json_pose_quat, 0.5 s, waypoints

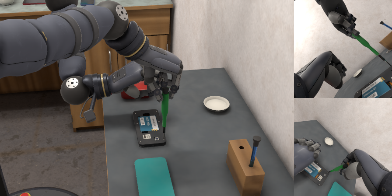R 494 -152 1019, 6 -4 -100, 94 34 4, 1, tips 13 38 124, 15 62 125, 7 45 62, -10 43 56, -21 40 52. L 490 -36 961, 83 26 -49, -51 2 -86, 0, tips 21 -44 81, 17 -48 124, 6 -44 74, -10 -40 66, -23 -38 60. Base. Camera 509 -868 1489, -6 83 -56, 100 7 -1
{"right": {"position": [0.494, -0.152, 1.019], "rotation": [0.037, 0.573, 0.819, 0.001], "gripper": 0.001, "thumb": [0.013, 0.038, 0.124], "index": [0.015, 0.062, 0.125], "middle": [0.007, 0.045, 0.062], "ring": [-0.010, 0.043, 0.056], "little": [-0.021, 0.040, 0.052]}, "left": {"position": [0.490, -0.036, 0.961], "rotation": [0.430, -0.649, 0.570, -0.264], "gripper": 0.000, "thumb": [0.021, -0.044, 0.081], "index": [0.017, -0.048, 0.124], "middle": [0.006, -0.044, 0.074], "ring": [-0.010, -0.040, 0.066], "little": [-0.023, -0.038, 0.060]}, "base": [0.000, 0.000, 0.000]}

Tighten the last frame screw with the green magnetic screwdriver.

{"right": {"position": [0.494, -0.151, 1.016], "rotation": [0.040, 0.782, 0.621, -0.011], "gripper": 0.000, "thumb": [0.017, 0.056, 0.117], "index": [0.018, 0.043, 0.118], "middle": [0.007, 0.044, 0.063], "ring": [-0.010, 0.042, 0.057], "little": [-0.020, 0.040, 0.053]}, "left": {"index": [0.017, -0.048, 0.125], "middle": [0.006, -0.044, 0.075]}}
